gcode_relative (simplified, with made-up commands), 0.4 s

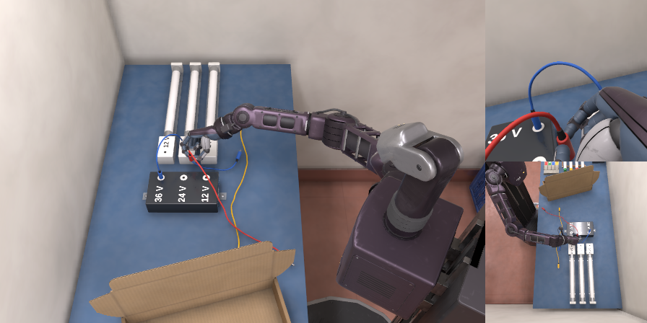R 631 -128 95, 2 77 -64, 100 0 3, 2, tips 14 28 90, 15 49 92, 5 38 52, -9 36 47, -18 35 42. Base. Camera 74 487 1211, 31 -50 -81, -86 -51 -1

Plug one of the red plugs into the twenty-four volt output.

G91 G1 X0.5 Y41.0 Z-14.7 A5.4 B2.0 C0.1 S0.0
